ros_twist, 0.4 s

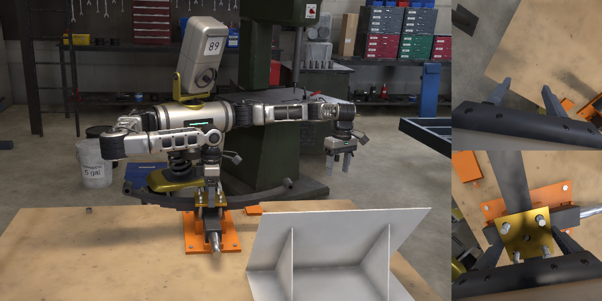R 376 -67 122, 1 0 -100, 95 -32 1, 96. L 460 379 181, 0 0 -100, 5 -100 0, 64. Base. Camera 1520 -584 720, -85 42 -33, 43 90 3

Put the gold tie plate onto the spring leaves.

right_twist: {linear: {x: 0.001, y: 0.000, z: -0.004}, angular: {x: 0.01, y: -0.01, z: 0.00}}
right_gripper: {position: 0.110}
left_twist: {linear: {x: 0.000, y: 0.000, z: 0.000}, angular: {x: 0.00, y: 0.00, z: 0.00}}
left_gripper: {position: 0.064}
cmd_vel: {linear: {x: 0.000, y: 0.000}, angular: {z: 0.000}}
